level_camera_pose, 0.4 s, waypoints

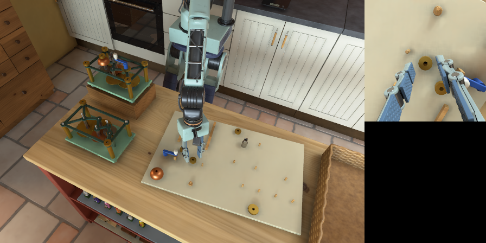R 52 820 508, 4 99 -12, -93 0 -37, 42. Base. Camera 1703, 1 77 63, 100 -1 0
R513705377504599488407500463042 B500500500

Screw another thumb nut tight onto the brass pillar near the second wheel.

R513711377504599488407500464042
